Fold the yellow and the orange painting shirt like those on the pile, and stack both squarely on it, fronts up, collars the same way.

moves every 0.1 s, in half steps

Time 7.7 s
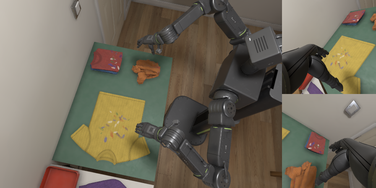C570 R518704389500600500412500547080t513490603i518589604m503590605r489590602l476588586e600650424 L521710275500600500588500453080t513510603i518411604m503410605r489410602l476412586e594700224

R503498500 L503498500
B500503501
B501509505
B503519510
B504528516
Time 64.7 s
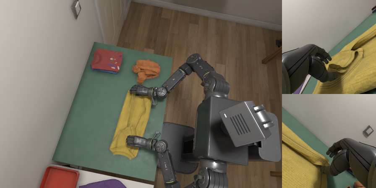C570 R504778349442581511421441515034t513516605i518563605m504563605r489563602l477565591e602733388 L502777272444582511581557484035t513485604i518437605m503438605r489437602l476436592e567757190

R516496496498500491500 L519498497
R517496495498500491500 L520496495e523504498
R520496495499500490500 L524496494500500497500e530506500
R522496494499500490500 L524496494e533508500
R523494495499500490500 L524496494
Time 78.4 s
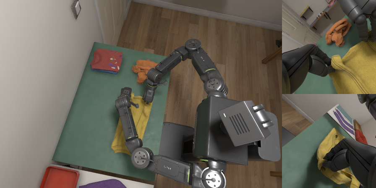C570 R529761331501600503474503403001t512528605i518541605m504542605r489539603l477539592e591710398 L495761339501600509488509401002t512470605i518456606m508455605r489461603l476460592e515714243

R498486489501500499500 L499486487501500499500
R497476479 L497476479504502499500
R494466470503500500500 L494466470507504499500
R490458460503500500500 L490458460507506499500
R488454454 L489454453510506499500
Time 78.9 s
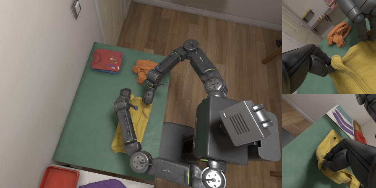C570 R528755327501600504474504403001t512528605i518541605m504542605r489539603l477539592e587711397 L494756335502599512486512402002t513470605i518455606m508455606r489461603l476460592e514713238

R488454449503500500500 L488454449510506499500
R487458447503500500500 L488458446510506499500
R488466446504500499500 L488466446510506499500
R487476447 L488476446511506498500
R488486446 L488486446510504496500e499504449
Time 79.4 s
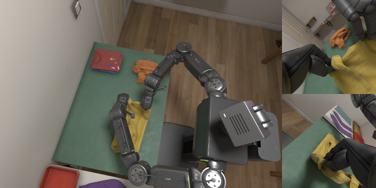C570 R525747316502600506475506403001t512528605i518541605m504542605r489539603l477539592e575712392 L491748325503598519482519404002t513470605i518455606m508455606r489461603l476460592e512713226

R488492446503500500500 L488494443510504496500e502510449
R487496444e446502468 L487496441510504496500
R487498441503500500500e443490468 L487498439511504498500
R487498439504500499500e441488465 L487498439511502498500
R487500439e441486462 L486500437511502498500
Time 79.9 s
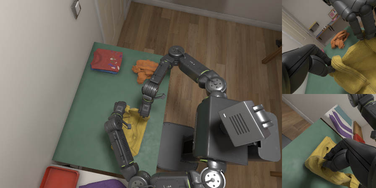C570 R522747305502600508475508404001t512528605i518541605m504542605r489539603l477539592e564712385 L488747313506596527480527406002t513470605i518455606m508455606r489461603l476460592e513715214

R487500439504500499500e441484459 L486500437511502498500
R487498439e445486458 L486500437511502498500i498523488
R486498440503500500500 L487500439511502498500
R487498441503500500500 L488500443513502496500
R487502444e455490454 L490504444511502498500
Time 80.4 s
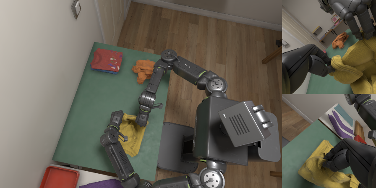C570 R518747292503599511475511404001t512528605i518541605m504542605r489538603l477539592e552710376 L485747300508593535479536409002t513470605i518455606m508454606r489461603l476460592e517719204

R490508447503502500500e458482457 L488508446511502498500
R488516449504502499500e459486456 L488516446510502496500r501501499
R488522449504500499500 L490524447510502496500
R488530449506500500500 L488532449509502498500
R489534450 L488536449510502499500
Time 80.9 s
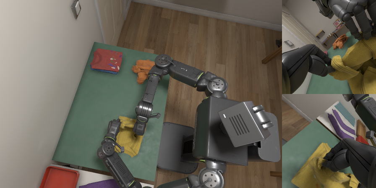C570 R515750281504599514475515404001t512528605i518541605m504542605r489538603l477539592e544709366 L482751289510590542479543412002t513469605i518455606m508454606r489461603l476460592e521723197

R491538454503500500500 L489540453509502498500
R491540457503500500500 L491540454509500498500
R492540461 L493538460509500498500
R492538464 L493538463507500499500
R493538469 L494538467506502497500
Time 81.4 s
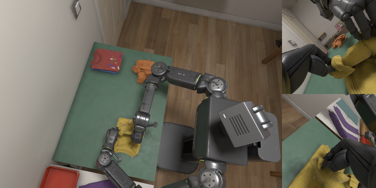C570 R513759272505599516475517405001t512528605i518541605m504542605r489538603l477539592e540713357 L480759280512587548479550416002t513469605i518455606m508454606r489461603l476460592e525728194

R494536470 L494538470504502499500
R494538473 L494540473504502499500
R495540474 L495540474506502500500e502510509
R495540477 L495540477
R495536480 L497536481504502499500
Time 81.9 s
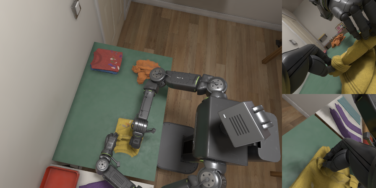C570 R511767266505599516475517405001t512528605i518541605m504542605r489538603l477539592e539718351 L478768273513585551479553418002t513469605i518455606m508454606r489461603l476460592e526731195

R496528484 L498528486
R499518490 L499520490
R502510496
hold
hold
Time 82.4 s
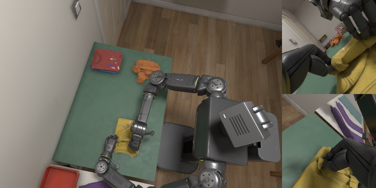C570 R510772263504599516475517405001t512528605i518541605m504542605r489538603l477539592e539720348 L477772271514584552479554419002t513469605i518455606m508454606r489461603l476460592e527732196

hold
hold
L503498500501500501500
hold
R503500503
hold
hold
R501498501
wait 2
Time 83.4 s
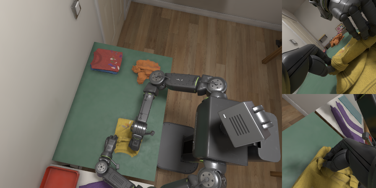C570 R510772263504599516475517405001t512528605i518541605m504542605r489538603l477539592e539720348 L477772271514584553478555419002t513469605i518455606m508454606r489461603l476460592e527733196

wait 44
R501504499 L501502499
R500508497 L500508497
R500516494 L500516494
R500518492 L502520493
R499518493 L502518493
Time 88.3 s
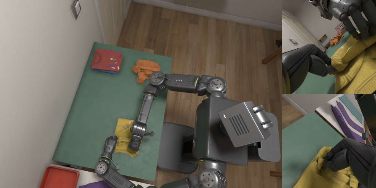C570 R510774262504599516475517405001t512528605i518541605m504542605r489538603l477539592e539721347 L477775270514584553478555419002t513469605i518455606m508454606r489461603l476460592e527733197

R500516494 L502514493
L502508496
hold
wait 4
L503498503
hold
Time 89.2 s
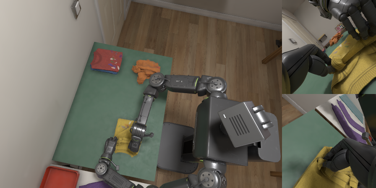C570 R510776262504599516475517405001t512528605i518541605m504542605r489538603l477539592e539722346 L477777269514584553478555419002t513469605i518455606m508454606r490461603l476460592e527734197

hold
L503498503
Rt505536481i497481490m500491495r500501500l500501500 Lt505466481i498522490m496512494r499500500l500499500
R501500499t503522491i499494497m499500498r500507500l499507501 L503498500t502480491i499508497m496504497r499493501l499493501
R500500497t501501498i500512501m498513500r499515501l499518501 L501498499497500500500t500502499i500494499m497492499r499481502l499482501
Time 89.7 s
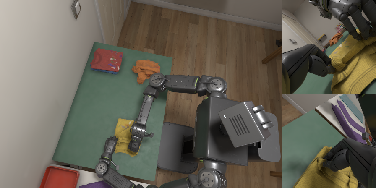C570 R510776261504599516475517405001t512530604i518543606m505544605r489542603l476543592e539722346 L477777270514584553478555419003t512468604i518453607m504452606r489458603l476457592e527734197

R500498494t500489500i500518500m499517500r500520500l500519500 L500498494t501513500i500486499m500489499r500480500l500481500
R500498492t501485501i499518499m499516500 L500498492496500501500t501516500i500484499m500487499r501485499
R499498487t500486501m500509500r501509499 L500498489496500501500i500488499
R499498487t500495500i500504500m500503500l501505499 L499496487494500503500t500505500i500496499m500496500l501496499
R499498487 L499496487
